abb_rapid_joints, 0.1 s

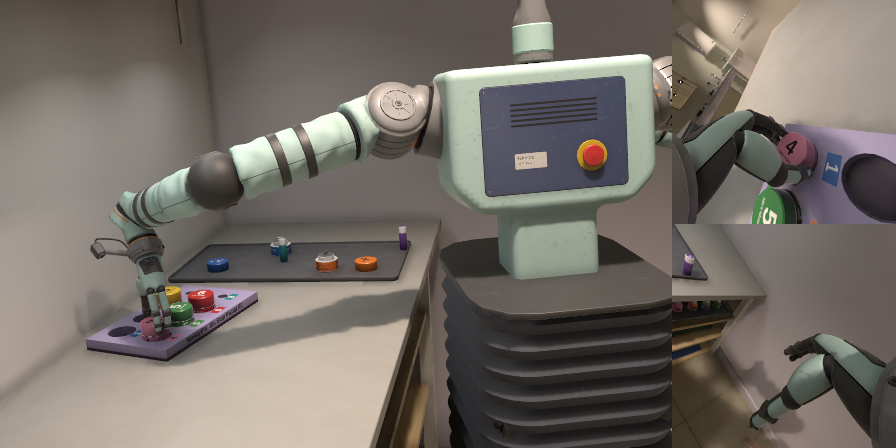R joints 52 51 -48 143 88 -135 132, 379 -136 164, -1 0 -100, 100 0 -1, 81, tips 13 -10 103, 18 89 104, 3 90 105. L joints -33 73 23 73 133 -141 -134, 79 675 49, 0 0 -100, 90 43 0, 44, tips 20 -11 104, 19 -69 105, 4 -66 104. Torso joints 255. Base. Camera -1258 406 544, 97 -5 -25, -7 -99 -8
T_ROB_R: MoveAbsJ [52.5,51.2,-48.1,143.2,87.6,-134.9,131.6], vmax, fine, tool0;
T_ROB_R: g_MoveTo 80.6;
T_ROB_R: Set_thumb [12.7,-10.4,103.3];
T_ROB_R: Set_index [17.8,89.0,104.3];
T_ROB_R: Set_middle [3.4,89.6,105.3];
T_ROB_L: MoveAbsJ [-32.6,72.7,22.9,73.2,133.2,-140.9,-133.9], vmax, fine, tool0;
T_ROB_L: g_MoveTo 44.4;
T_ROB_L: Set_thumb [20.2,-10.6,104.1];
T_ROB_L: Set_index [19.0,-69.2,105.1];
T_ROB_L: Set_middle [3.9,-66.0,104.4];
Set_torso [255.1];
Set_base [0.0,0.0,0.0];

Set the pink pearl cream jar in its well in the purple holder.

T_ROB_R: MoveAbsJ [52.5,51.2,-48.2,143.2,87.5,-134.9,131.6], vmax, fine, tool0;
T_ROB_R: Set_thumb [12.6,-10.3,103.3];
T_ROB_L: MoveAbsJ [-32.2,72.9,22.4,72.4,133.8,-140.8,-133.6], vmax, fine, tool0;
T_ROB_L: g_MoveTo 46.6;
T_ROB_L: Set_thumb [22.2,-9.6,104.1];
T_ROB_L: Set_index [19.0,-70.5,105.0];
T_ROB_L: Set_middle [3.8,-68.0,104.4];
Set_base [-0.1,-0.1,0.0];
